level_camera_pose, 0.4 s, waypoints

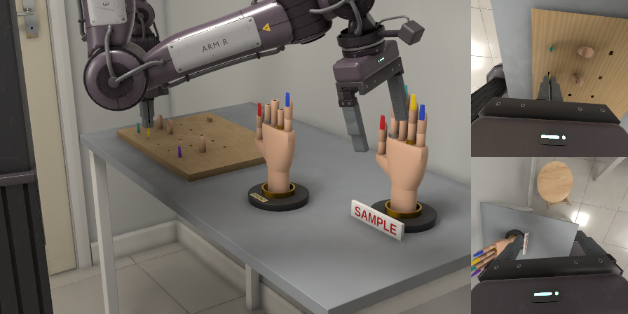R 213 321 1010, 24 97 -1, -65 16 -74, 110. L -245 534 1771, 0 100 0, 85 0 53, 3. Base. Camera 1346, -1 34 94, 100 2 0
R553580503524597499435516426110 L439634693500600500585500553003 B500500500

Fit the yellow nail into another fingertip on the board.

L448623699500600500585500553000
